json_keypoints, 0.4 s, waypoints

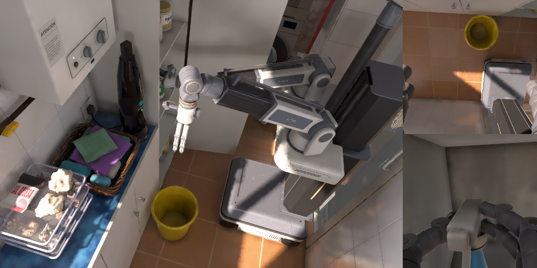R 813 61 1011, 100 5 -3, 5 -100 0, 19, tips 0 -18 144, 12 18 147, -12 18 147. L 528 415 1112, 0 0 -100, 0 -100 0, 126, tips 0 75 145, 12 -74 147, -12 -74 147. Camera 393 1071 1926, 7 -63 -77, -96 -25 11
{"right": {"points": [693.6, 55.0, 1014.5, 812.4, 80.8, 1010.9, 814.4, 41.6, 1011.1], "thumb": [0.0, -18.0, 144.4], "index": [11.5, 18.4, 146.9], "middle": [-11.5, 18.1, 146.8]}, "left": {"points": [527.8, 414.6, 1231.5, 528.1, 341.8, 1111.4, 528.2, 487.9, 1111.6], "thumb": [0.0, 75.2, 145.4], "index": [11.5, -74.1, 146.5], "middle": [-11.5, -74.1, 146.5]}}

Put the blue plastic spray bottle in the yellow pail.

{"right": {"points": [687.3, 55.2, 1016.1, 806.5, 73.4, 1012.9, 807.7, 49.2, 1013.0], "thumb": [0.0, 5.9, 133.4], "index": [11.5, -3.6, 137.9], "middle": [-11.5, -3.8, 137.8]}, "left": {"points": [527.1, 414.3, 1231.7, 527.6, 341.5, 1111.5, 527.7, 487.6, 1111.9]}}
